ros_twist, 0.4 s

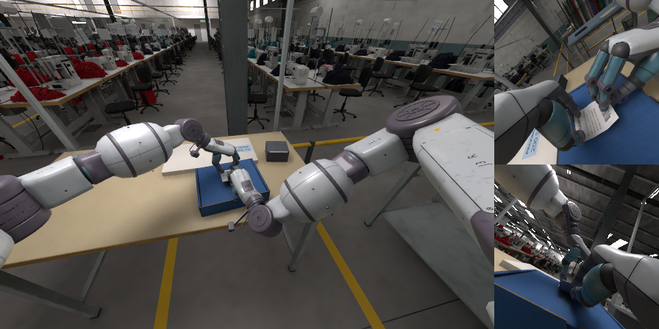R 714 -54 97, 78 20 -60, 60 6 80, 0, tips 22 49 152, 29 66 154, 6 65 153. L 801 -41 87, 7 -4 -100, -18 98 -6, 30, tips 21 -33 153, 30 -83 155, 6 -84 154. Base. Camera 219 -17 580, 76 -15 -63, -20 -98 0

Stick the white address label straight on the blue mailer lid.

right_twist: {linear: {x: 0.000, y: 0.000, z: 0.000}, angular: {x: 0.00, y: 0.00, z: 0.00}}
right_gripper: {position: 0.000}
right_thumb: {thumb_x: 0.000, thumb_y: 0.000, thumb_z: 0.000}
right_index: {index_x: 0.000, index_y: 0.000, index_z: 0.000}
right_middle: {middle_x: 0.000, middle_y: 0.000, middle_z: 0.000}
left_twist: {linear: {x: -0.001, y: 0.001, z: 0.011}, angular: {x: 0.01, y: 0.00, z: 0.00}}
left_gripper: {position: 0.030}
left_thumb: {thumb_x: 0.000, thumb_y: 0.000, thumb_z: 0.000}
left_index: {index_x: 0.000, index_y: 0.000, index_z: 0.000}
left_middle: {middle_x: 0.000, middle_y: 0.000, middle_z: 0.000}
cmd_vel: {linear: {x: 0.000, y: 0.000}, angular: {z: 0.000}}
